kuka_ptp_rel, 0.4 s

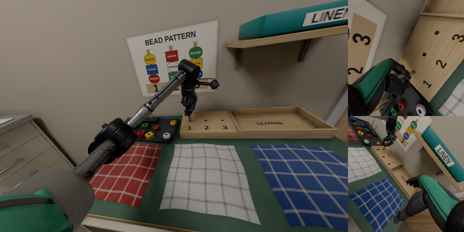R joints 99 55 -42 107 -89 92 -173, 515 -189 265, 9 0 -100, 74 67 7, 96, tips 15 -12 123, 21 106 124, 4 106 125, -13 107 122, -28 104 102. L joints 88 34 -47 77 42 -107 20, 642 281 95, -31 26 -92, -95 -9 29, 0, tips 15 -42 121, 23 -55 124, 6 -56 122, -10 -42 60, -22 -40 54. Torso joints 141. Base. Head 32 17. Camera 200 48 380, 71 50 -50, 50 -85 -14

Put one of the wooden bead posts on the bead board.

R: PTP_REL {A1 -0.07, A2 0.14, A3 0.08, A4 0.06, A5 0.09, A6 -0.04, A7 -0.05}
L: PTP_REL {A1 0.01, A2 -0.25, A3 0.00, A4 0.60, A5 -0.03, A6 -0.56, A7 0.55}
L: GRIP(0.3)
L: SET_index({index_x -0.1, index_y -1.1, index_z -0.2})
L: SET_middle({middle_x -0.9, middle_y 2.5, middle_z -1.6})
